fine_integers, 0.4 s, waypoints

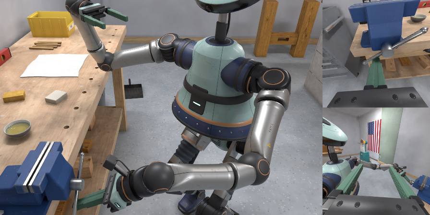R 341 -210 1206, -4 100 -7, 100 4 -5, 80. L 693 83 887, 60 -64 -49, -73 -68 0, 0. Camera 841 534 1461, -58 -60 -55, -72 69 0
34075,-21040,120613,-12544,-12422,-11112,8000,69318,8341,88729,22079,-9581,12973,0

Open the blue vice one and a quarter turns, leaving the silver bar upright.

34103,-20987,120603,-12546,-12426,-11105,8000,70702,9791,94729,21663,-8777,14050,0
